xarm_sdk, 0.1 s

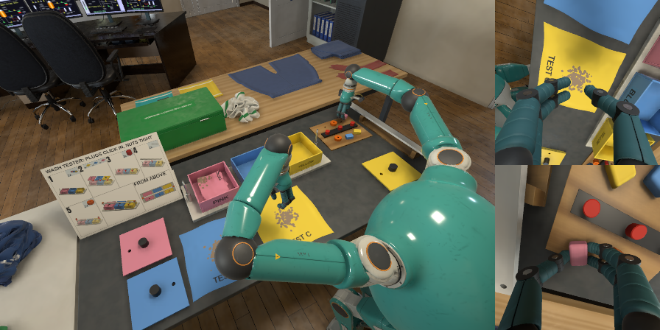R 621 -481 47, 0 0 -100, -15 99 0, 21, tips 0 -18 145, 12 21 147, -12 20 146. L 404 220 165, 0 0 -100, 100 0 0, 20, tips 0 19 145, 12 -18 147, -12 -18 146. Base. Camera 45 577 850, 58 -40 -71, -64 -76 -9
right.set_servo_cartesian([620.6, -481.4, 47.1, -179.8, -0.3, -171.1])
right.set_gripper_position(143)
right.move_thumb(0.0, -18.0, 145.0)
right.move_index(11.5, 20.5, 146.5)
right.move_middle(-11.5, 20.1, 146.2)
left.set_servo_cartesian([404.1, 220.4, 164.9, 179.8, -0.1, 90.1])
left.set_gripper_position(134)
left.move_thumb(0.0, 18.9, 145.4)
left.move_index(11.5, -18.2, 146.6)
left.move_middle(-11.5, -18.1, 146.2)
base.move(0.0, 0.0, 0.0)

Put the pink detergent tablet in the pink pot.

right.set_servo_cartesian([617.4, -479.0, 74.1, -179.8, -0.3, -170.6])
right.set_gripper_position(45)
right.move_thumb(0.0, -11.0, 143.0)
right.move_index(11.5, 13.5, 144.5)
right.move_middle(-11.5, 13.1, 144.3)
left.set_gripper_position(136)
left.move_thumb(0.0, 19.6, 145.6)
left.move_index(11.5, -18.2, 146.8)
left.move_middle(-11.5, -18.5, 146.1)
base.move(0.0, 0.1, 0.0)
